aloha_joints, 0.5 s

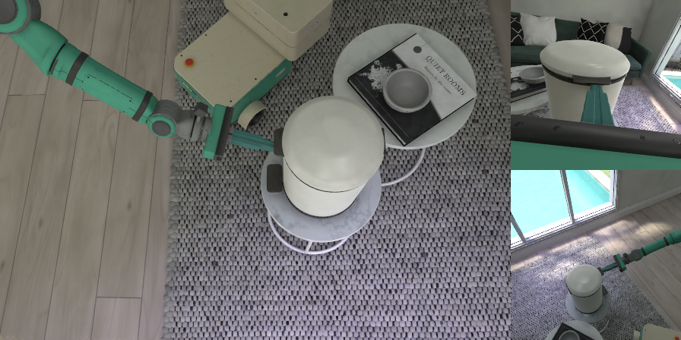R joints -5 70 -126 94 -152 -20 -150, 217 587 788, -55 79 -26, 82 57 0, 0. Camera 455 859 1740, -16 -26 -95, -72 69 -7
[-0.081, 1.225, -2.206, 1.637, -2.650, -0.356, -2.610, 0.00]

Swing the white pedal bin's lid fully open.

[-0.068, 1.324, -2.135, 1.788, -2.607, -0.254, -2.566, 0.00]
